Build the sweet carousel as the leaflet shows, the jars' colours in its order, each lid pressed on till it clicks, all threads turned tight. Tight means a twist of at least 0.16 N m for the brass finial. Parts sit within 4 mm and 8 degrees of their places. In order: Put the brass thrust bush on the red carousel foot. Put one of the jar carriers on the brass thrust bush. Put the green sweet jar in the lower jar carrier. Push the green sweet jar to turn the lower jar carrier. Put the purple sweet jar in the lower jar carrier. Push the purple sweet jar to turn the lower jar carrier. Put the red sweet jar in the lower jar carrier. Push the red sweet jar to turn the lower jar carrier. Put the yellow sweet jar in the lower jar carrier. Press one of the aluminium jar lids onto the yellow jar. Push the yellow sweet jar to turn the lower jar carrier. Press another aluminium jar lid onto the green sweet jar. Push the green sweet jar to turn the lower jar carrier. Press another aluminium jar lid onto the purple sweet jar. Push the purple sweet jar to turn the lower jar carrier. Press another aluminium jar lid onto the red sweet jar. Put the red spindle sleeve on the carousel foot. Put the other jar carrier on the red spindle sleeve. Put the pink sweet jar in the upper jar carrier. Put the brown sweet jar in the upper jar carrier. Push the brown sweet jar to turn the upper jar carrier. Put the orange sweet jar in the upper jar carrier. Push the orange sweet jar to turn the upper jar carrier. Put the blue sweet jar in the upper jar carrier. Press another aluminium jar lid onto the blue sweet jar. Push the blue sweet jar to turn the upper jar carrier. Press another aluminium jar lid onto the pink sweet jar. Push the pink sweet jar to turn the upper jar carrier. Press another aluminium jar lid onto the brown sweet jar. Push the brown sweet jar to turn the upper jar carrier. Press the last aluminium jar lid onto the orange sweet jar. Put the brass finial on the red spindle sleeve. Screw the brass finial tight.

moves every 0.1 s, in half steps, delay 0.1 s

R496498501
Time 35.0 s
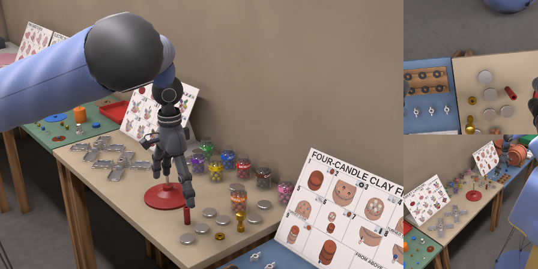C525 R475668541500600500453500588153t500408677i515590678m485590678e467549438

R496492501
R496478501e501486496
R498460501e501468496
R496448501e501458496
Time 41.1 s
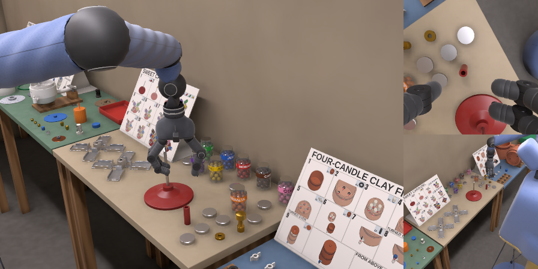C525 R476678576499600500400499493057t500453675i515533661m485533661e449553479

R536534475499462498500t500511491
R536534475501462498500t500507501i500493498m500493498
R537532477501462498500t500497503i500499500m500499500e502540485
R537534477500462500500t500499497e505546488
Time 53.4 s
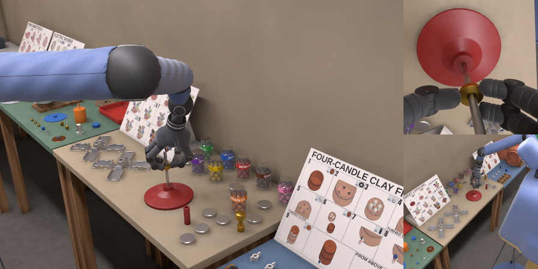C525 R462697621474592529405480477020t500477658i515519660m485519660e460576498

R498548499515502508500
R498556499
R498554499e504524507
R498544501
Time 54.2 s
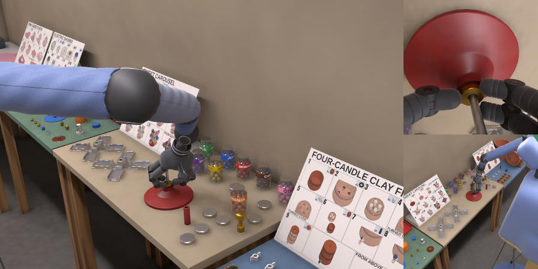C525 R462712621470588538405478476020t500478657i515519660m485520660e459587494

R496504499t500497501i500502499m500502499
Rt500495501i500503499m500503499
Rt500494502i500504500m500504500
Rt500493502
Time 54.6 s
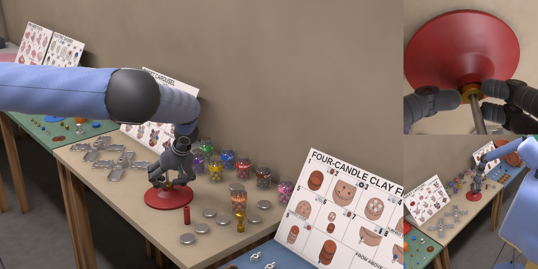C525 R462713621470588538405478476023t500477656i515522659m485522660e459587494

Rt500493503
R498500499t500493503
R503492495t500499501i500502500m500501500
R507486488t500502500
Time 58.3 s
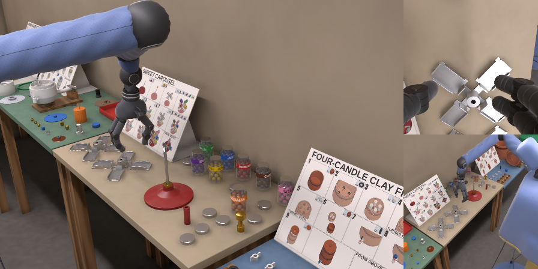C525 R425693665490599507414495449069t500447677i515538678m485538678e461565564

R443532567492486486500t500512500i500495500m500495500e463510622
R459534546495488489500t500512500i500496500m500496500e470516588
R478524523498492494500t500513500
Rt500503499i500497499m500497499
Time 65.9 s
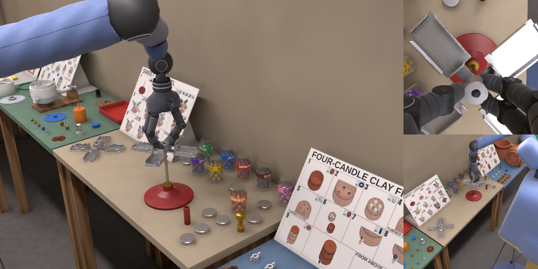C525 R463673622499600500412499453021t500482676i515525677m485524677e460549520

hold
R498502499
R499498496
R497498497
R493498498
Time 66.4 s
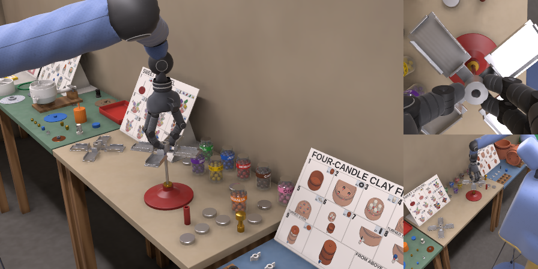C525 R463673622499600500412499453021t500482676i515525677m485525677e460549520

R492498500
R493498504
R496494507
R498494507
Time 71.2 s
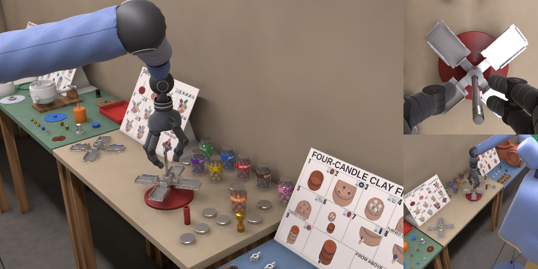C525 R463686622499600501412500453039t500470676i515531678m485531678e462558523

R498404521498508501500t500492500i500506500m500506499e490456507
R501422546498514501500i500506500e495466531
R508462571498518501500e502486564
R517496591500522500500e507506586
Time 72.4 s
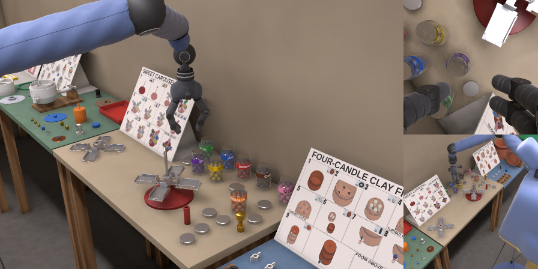C525 R481681667499600499400499495052t500462676i515536678m485536678e459557565

R556536583503524497500
R554534578503524495500
R540528559501518496500
R526522538501512496500
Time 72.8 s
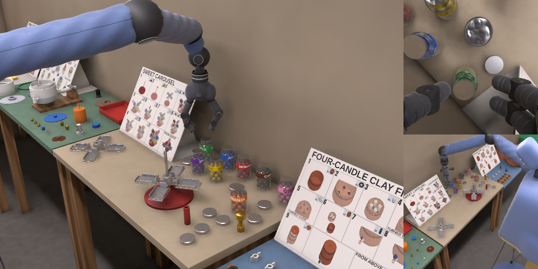C525 R492689684498600500401499513052t500462676i515536678m485536678e455567585

R511510517
R503500503
hold
hold
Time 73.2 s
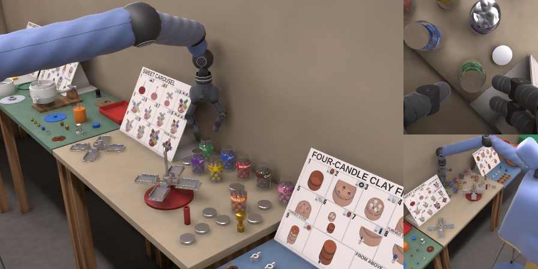C525 R495691688500600500401500516052t500462676i515536678m485536678e453571592

R496510501
R497524503e496518514
R497536503500502500500
R496538501m500500501
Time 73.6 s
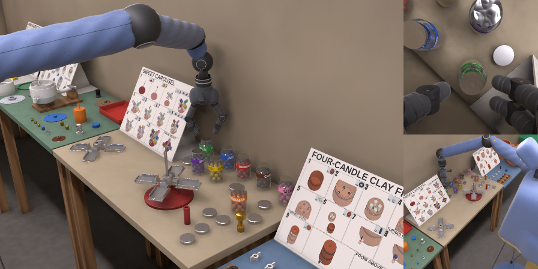C525 R495694688500600500401500516052t500462676i515536678m485536678e453572592

R496538499
R498530499499500498500
R498518501
R496510501
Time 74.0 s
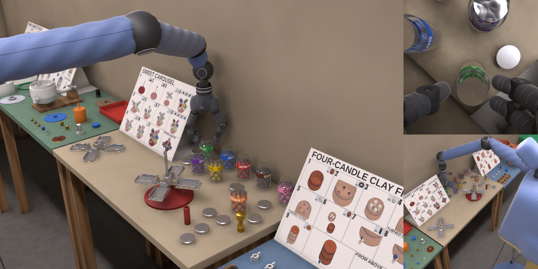C525 R495702688500600500401500517052t500462676i515536678m485536678e453577594

R496504499
hold
hold
Rt500504500i500496500m500495500
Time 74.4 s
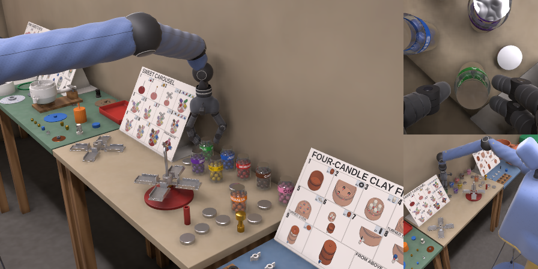C525 R495704688500600500401500517052t500462676i515536678m485536678e453578594

Rt500505500i500495500m500494500
Ri500495500m500494500
Rt500505500i500495500m500494500
Rt500505500i500495500m500494500
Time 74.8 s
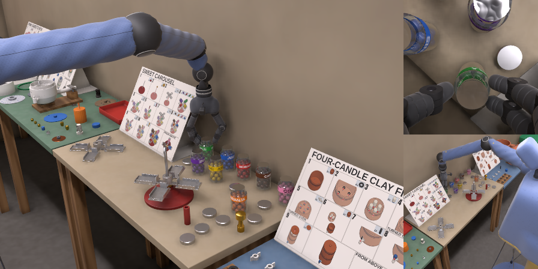C525 R495704688500600500401500517042t500467676i515532678m485530678e453578594

Rt500505500i500495500m500494500
Rt500505500i500495500m500499499
Rt500499500i500495500
Rt500501500i500499500m500498499
Rt500511496i500492497m500489497
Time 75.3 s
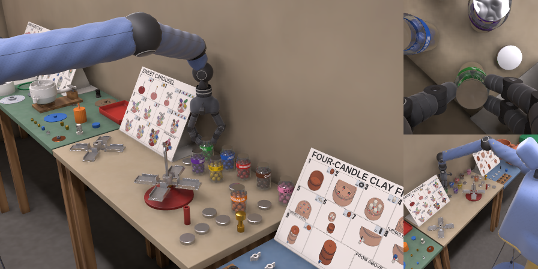C525 R495703688500600500401500517034t500470677i515526678m485527678e453578594

Rt500521492i500486495m500483495
Rt500522492i500485495m500482495
Rt500520493
Ri500483494m500480493
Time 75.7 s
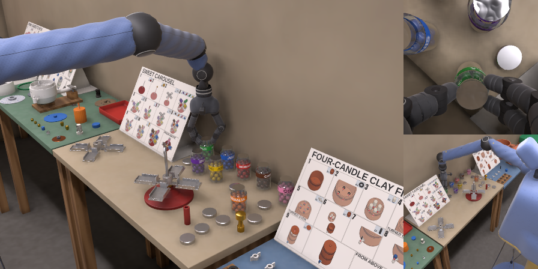C525 R495703688500600500401500517031t500473676i515526678m485527678e453578594

Rt500519493
Rt500520493i500482494m500479493
hold
Rt500521492i500481493m500478492
Rt500522492
Rt500523491i500480492m500476491
Rt500524491i500479492
Rt500525490i500478491m500475490
Rt500526490i500477491m500474490
R498496501
R498486499501500498500
R494472495506500498500
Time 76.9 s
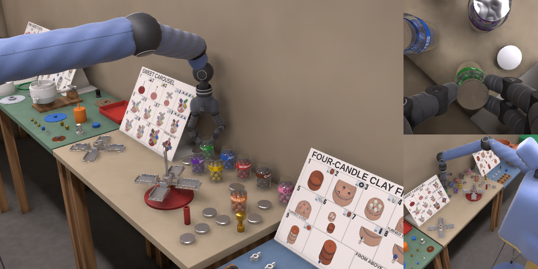C525 R495703688500600500401500517030t500474675i515526678m485527679e453578594

R489446483514500498500
R480424468520500496500e535456392
R474418456525502494500e535448364
R468426449528502496500e530462355
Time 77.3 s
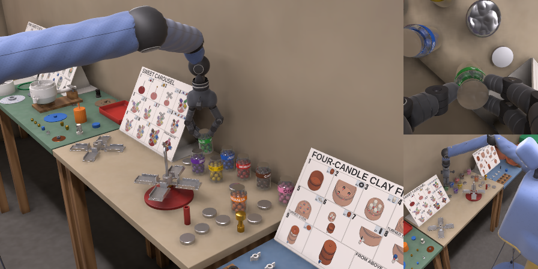C525 R493692684503599511402501517030t500474675i515526678m485527679e458571579

R464434444529500498500e525482346
R461438441529500498500e518494344
R460442435530500497500e510502336
R458444429530500497500
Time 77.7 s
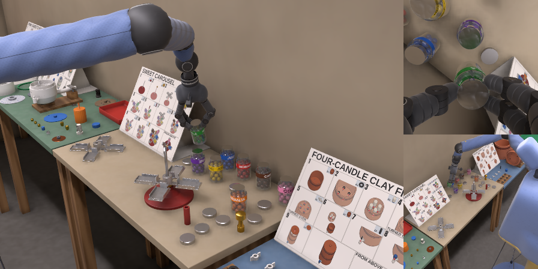C525 R486678672507595531402501518030t500474675i515526678m485527679e463565547

R455446426530500497500
R454450424530500497500
R456454423530500495500e473528339
R456458421532500495500e462534338
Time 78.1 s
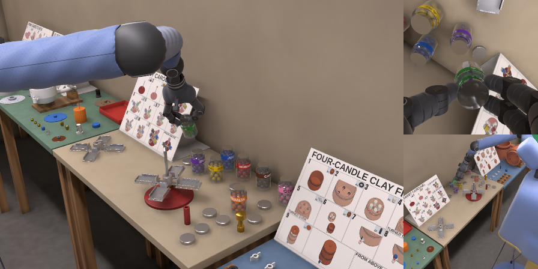C525 R478668656510586550402501519030t500474675i515526678m485527679e462567512

R455462419532500497500
R456466417530500497500
R456472417530500495500
R457476419530500495500
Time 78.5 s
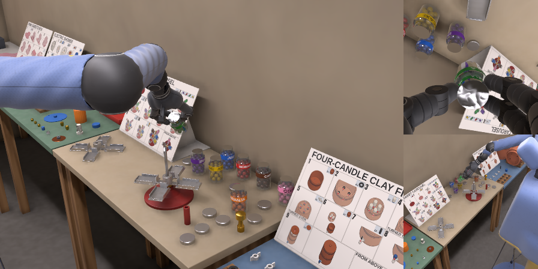C525 R469660639514573567402500520030t500474675i515526678m485527679e453574479

R459482418530500495500
R460488416530500495500t500524491m500473489
R461496411532498495500
R462506409532498495500
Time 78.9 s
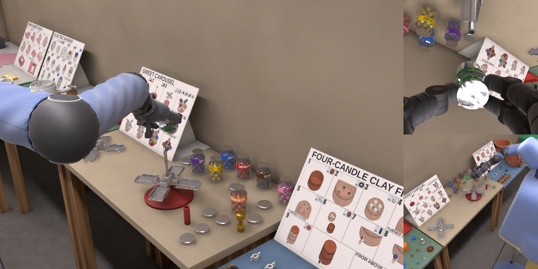C525 R461656622517556581402500521030t500474675i515526678m485527679e436584450

R464520406534500494500
R466536406536500494500
R473552408536500494500
R479570416535500492500
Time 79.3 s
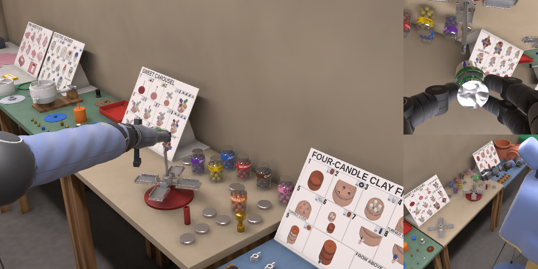C525 R454661603519535592402499521029t500474676i515526678m485526678e414591427

R485584429535502492500
R490598447531502493500
R495608464525500494500
R499610484515500495500e579544568
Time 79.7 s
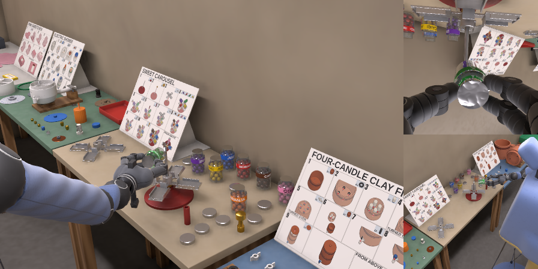C525 R452681588521511597402499521029t500474676i515526678m485526678e413596427

R499602498508500498500e577548575
R501574510e555544559
R499550511e532534536
R498522507e513520517
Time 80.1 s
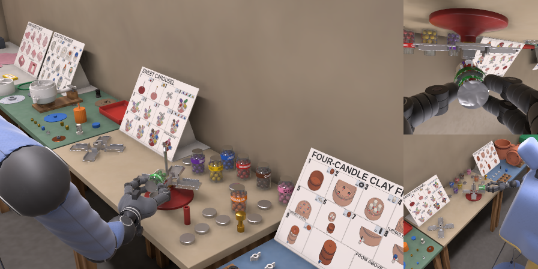C525 R453697588521508597402499521029t500474676i515526678m485526678e423602437

hold
hold
hold
hold
R498502501
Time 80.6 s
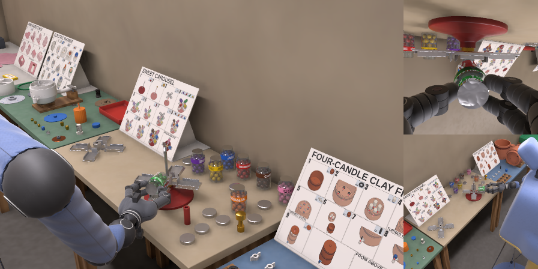C525 R453699589521508597402499521029t500474676i515526678m485526678e425604439

R500508500502498499500
R501516502e504518507
R501520502499498498500e501518504
R497518503e502518506
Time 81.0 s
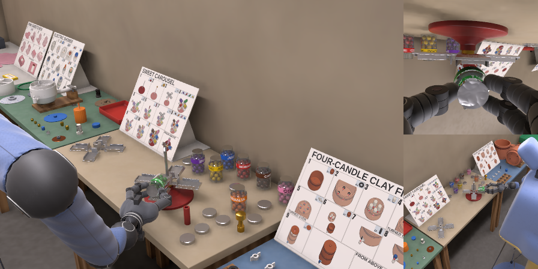C525 R454701589520507598402499521029t500474676i515526678m485526678e426606440

R498512507500498500500e505516509
R500510506e502514506
R499506504t500518494i500483494m500480493e498510501
Rt500506498i500494498m500493498
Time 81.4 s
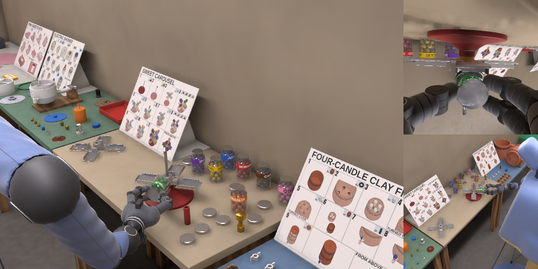C525 R454704590519506598402499519029t500474676i515525678m485526678e426609441

Rt500499500i500501500m500501500
Rt500498500i500502500m500502500
Rt500497500i500503500m500504500
Rt500496500i500504500m500504500
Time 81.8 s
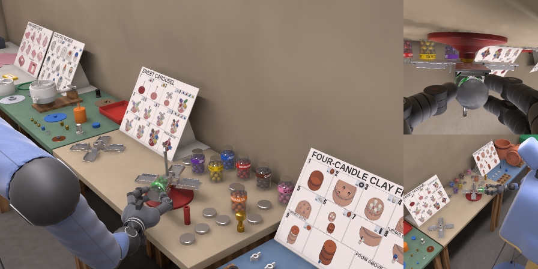C525 R454705590519507598402499519033t500472676i515527678m485527678e426610441

Rt500490500i500510499m500509500
Rt500489501i500508500m500507500
Rt500493501
Rt500499500i500502500
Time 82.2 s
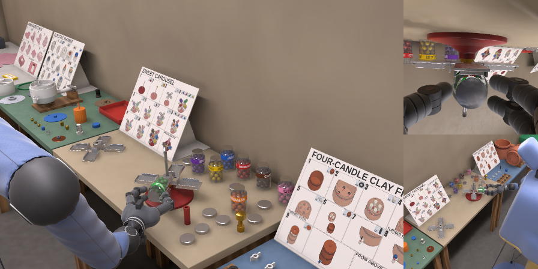C525 R454705590519507598402499519050t500463676i515535678m485535678e426610441

hold
R490496501499504498500
R480496502501508498500t500501500
R464496505502512499500
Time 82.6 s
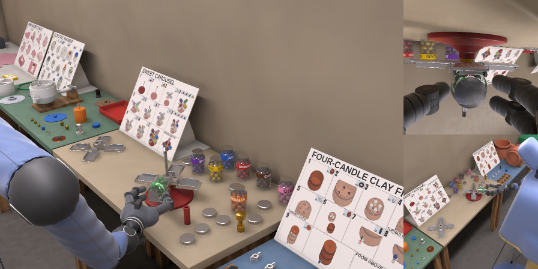C525 R453705590521507597402499521053t500461676i515537678m485536678e426610441

R450496509502514499500
R436496517501510498500
R428498526501506498500
R425498537
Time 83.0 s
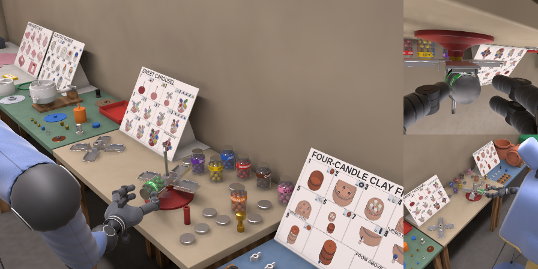C525 R442705593529506596404500529053t500462676i515537678m485536678e426613442

R428498546e519532530
R436496557e523540541
R445496567e524544545
R453498573e526546551
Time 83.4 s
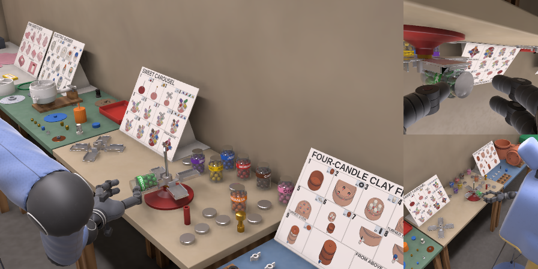C525 R428705603530506595404500530053t500462676i515537678m485536678e429621448

R462496576e527542555
R476498572e524538551
R483498563e520532546
R490498545
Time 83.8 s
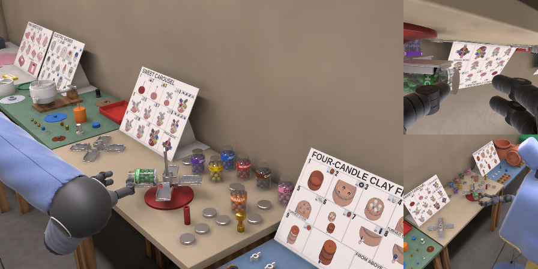C525 R422705618529505595404500529052t500462676i515537678m485536678e435631460

R495496526
R497498511
hold
R498498501
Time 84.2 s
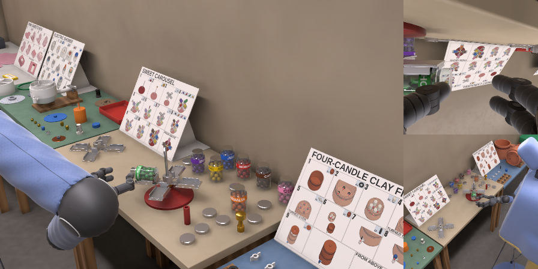C525 R421705623529505595404500529052t500462676i515537678m485536678e437635465

hold
R498494501
R502482493
R507466488498500501500
R520440490492500502500
